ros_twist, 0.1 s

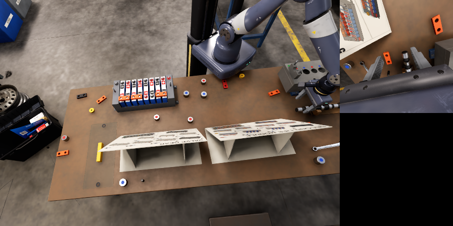R 540 30 996, 0 -1 -100, -88 48 0, 67. Base. Camera 526 -678 1756, -39 21 -90, 58 81 -7

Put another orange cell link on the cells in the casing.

twist: {linear: {x: 0.193, y: 0.080, z: -0.087}, angular: {x: 0.00, y: -0.03, z: -0.27}}
gripper: {position: 0.067}
cmd_vel: {linear: {x: 0.000, y: 0.000}, angular: {z: 0.00}}
